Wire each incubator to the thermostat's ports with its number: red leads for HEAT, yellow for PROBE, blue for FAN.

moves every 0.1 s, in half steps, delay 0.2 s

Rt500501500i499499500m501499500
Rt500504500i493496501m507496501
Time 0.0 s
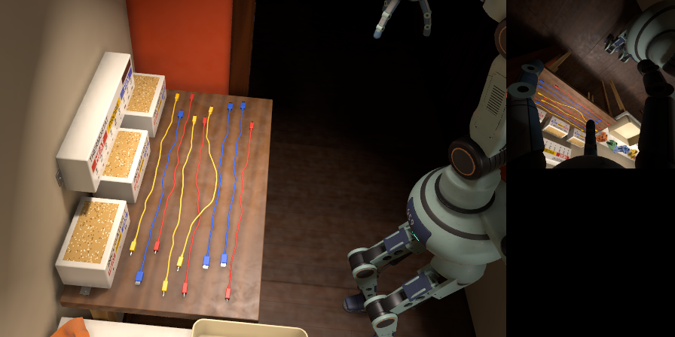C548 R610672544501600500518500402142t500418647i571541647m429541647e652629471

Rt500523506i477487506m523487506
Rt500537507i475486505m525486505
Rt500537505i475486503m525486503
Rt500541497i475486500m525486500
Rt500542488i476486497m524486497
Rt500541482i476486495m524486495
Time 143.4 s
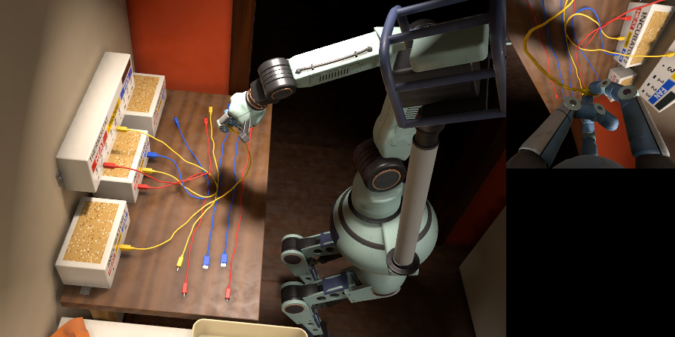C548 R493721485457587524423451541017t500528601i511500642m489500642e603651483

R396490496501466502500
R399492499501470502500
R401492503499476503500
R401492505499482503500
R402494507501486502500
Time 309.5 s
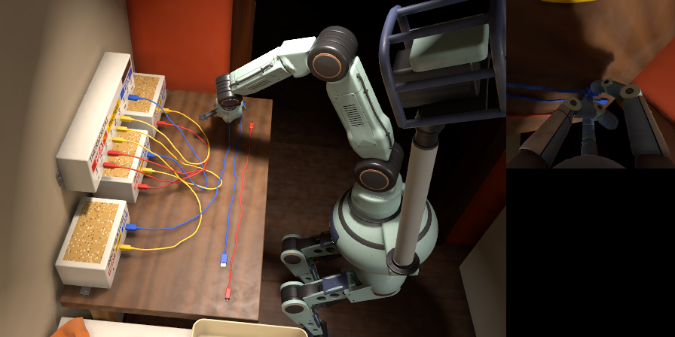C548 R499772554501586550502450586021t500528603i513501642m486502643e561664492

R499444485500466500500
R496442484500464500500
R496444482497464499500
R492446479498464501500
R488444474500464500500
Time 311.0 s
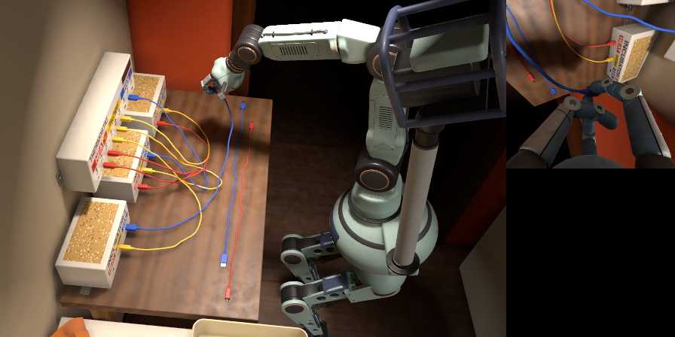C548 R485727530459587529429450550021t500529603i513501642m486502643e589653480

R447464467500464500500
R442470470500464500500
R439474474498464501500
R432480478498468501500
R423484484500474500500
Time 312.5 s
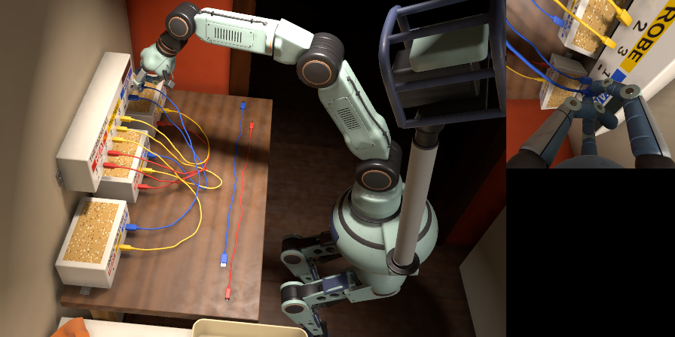C548 R437718519450587504414450507021t500528603i513501642m486502643e552669492

hold
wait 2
R498512494
R494526489499502503500
R493536486499504503500
R491542482501504504500
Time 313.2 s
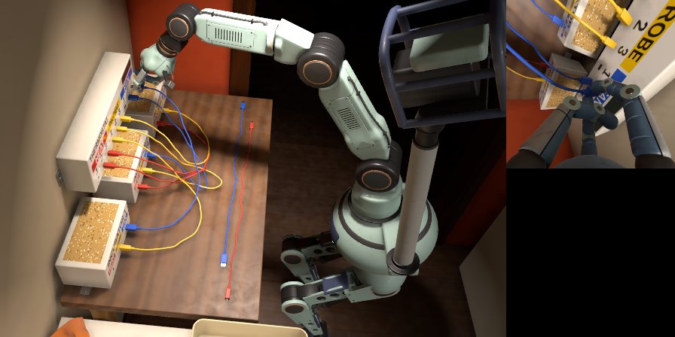C548 R437720518450586504414450507021t500529603i513501642m486502643e552669492

R490546480501504504500
R491544482500504504500
R491532488
R490516497
R492506501
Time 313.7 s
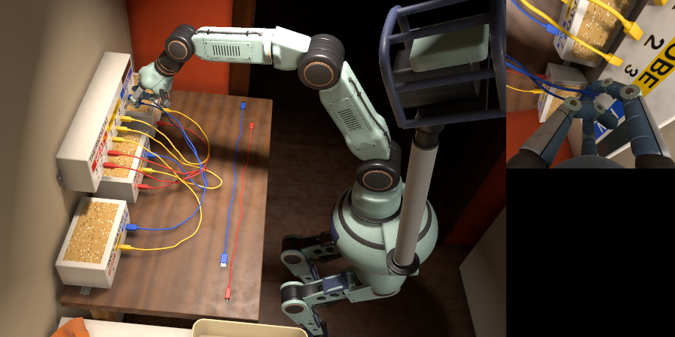C548 R434732513447585506416447510021t500529603i513501642m486502643e552669490

R494500500
R494498500
R492498501
R490500502
R487502500
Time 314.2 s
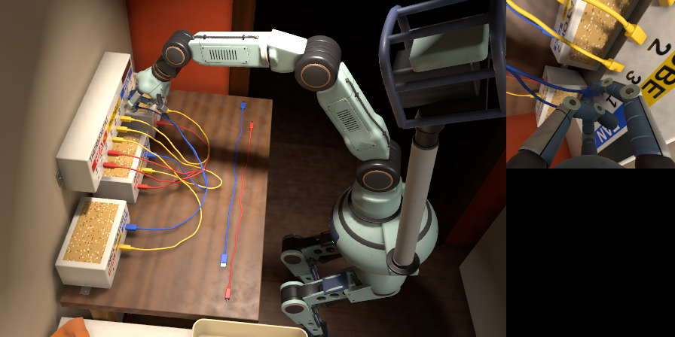C548 R432733513447585506416447510021t500529603i513500642m486502642e550670490

R489502500
hold
hold
hold
hold
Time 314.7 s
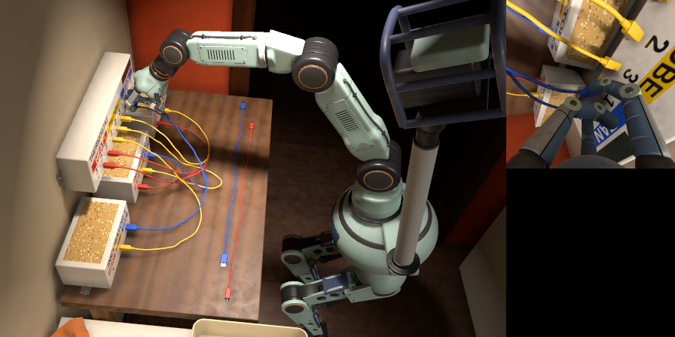C548 R431732513447585506416447510021t500529603i513498641m487500641e549671490

R491504499493506503500
R489504500487512505500
R485504501491508504500
R483504500
R485506501
hold
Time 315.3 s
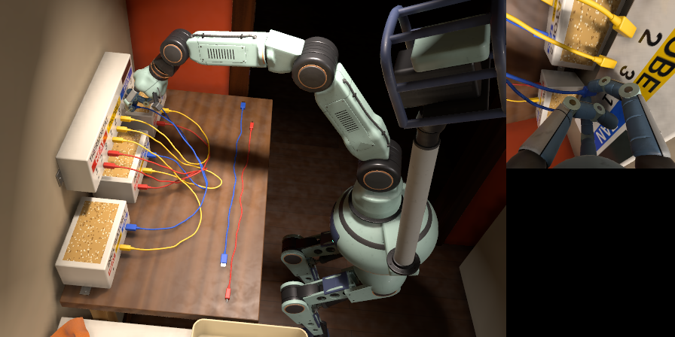C548 R430732513445584504418446518021t500528603i513495639m486498640e548672491

hold
R497504499
R504504499
hold
hold
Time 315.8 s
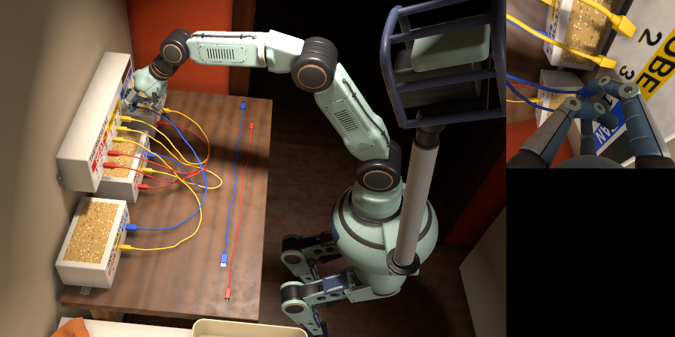C548 R430732513445584504418446518021t500529603i513496640m487499641e549671491

hold
Rt500499500i487501495m513501495
hold
hold
Rt500499500
hold
Ri492501497m509500497
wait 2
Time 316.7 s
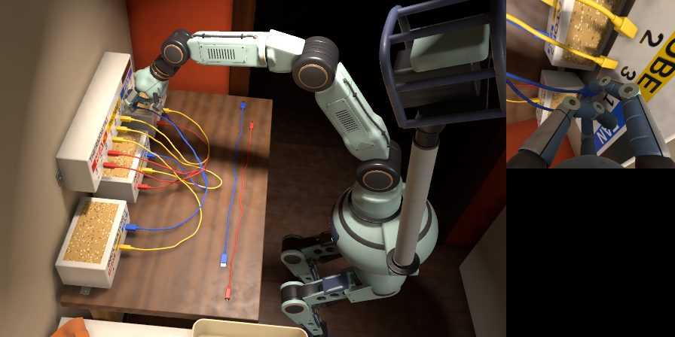C548 R431733513445584504418446518020t500527603i514496641m486499641e549671491

Rt500500499i501502500m499502500
Rt500500498i501503500
Rm499503500
R500502500t500501498i500504500m500504500
Ri501504500m500504500
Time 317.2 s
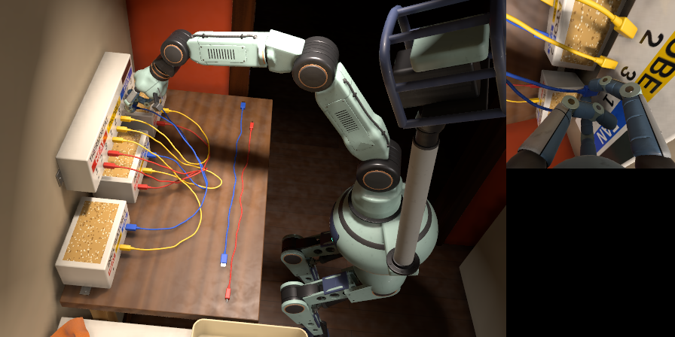C548 R430733513445584504418446518022t500527601i515497641m484500641e549671491

R500500500t500500499m499503500
Rt500499501i502501500m498501500
Rt500499500i503500499m497499499
Ri502502500m498501500
Rt500500499i503506502m497505502
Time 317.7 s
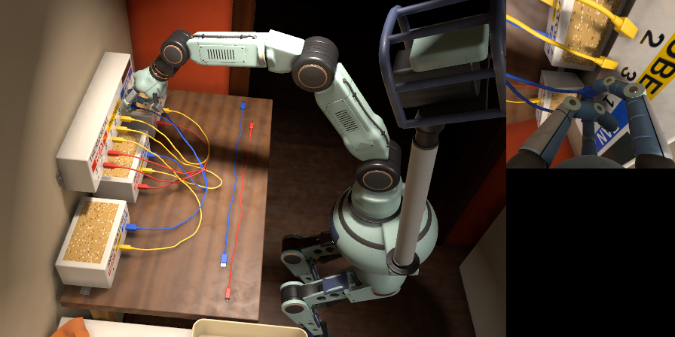C548 R430733513445584504418446518025t500527600i517501641m483504641e549671491

Rt500500499i500504502m499504502
Rt500500498i499503501m501503501
Rt500501503i501506504m499504503
R506496500501500502500i501505505m499504504
R513492500503498503500i501504504
